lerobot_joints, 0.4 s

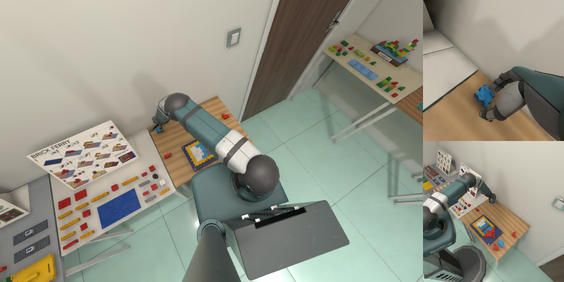R joints -31 83 66 -3 11, 611 360 53, -10 7 -99, 92 38 -7, 55, tips 15 13 124, 21 81 125, 4 84 126. Torso joints 825. Base. Camera -2 157 994, 40 -11 -91, -27 -96 0
{"j1.pos": -31.3, "j2.pos": 83.1, "j3.pos": 66.3, "j4.pos": -2.9, "j5.pos": 11.3, "grip.pos": 57, "thumb_x.pos": 15.2, "thumb_y.pos": 12.6, "thumb_z.pos": 124.5, "index_x.pos": 21.2, "index_y.pos": 81.2, "index_z.pos": 125.2, "middle_x.pos": 4.0, "middle_y.pos": 84.2, "middle_z.pos": 126.1, "t1.pos": 824.8, "forward.pos": 0.0, "left.pos": 0.0, "turn_left.pos": 0.0}

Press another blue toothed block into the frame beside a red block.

{"j1.pos": -30.9, "j2.pos": 84.2, "j3.pos": 67.1, "j4.pos": -10.4, "j5.pos": 18.0, "grip.pos": 57, "thumb_x.pos": 15.2, "thumb_y.pos": 12.5, "thumb_z.pos": 124.5, "index_x.pos": 21.2, "index_y.pos": 81.4, "index_z.pos": 125.2, "middle_x.pos": 3.9, "middle_y.pos": 82.2, "middle_z.pos": 125.7, "t1.pos": 824.9, "forward.pos": -0.1, "left.pos": 0.0, "turn_left.pos": 0.0}
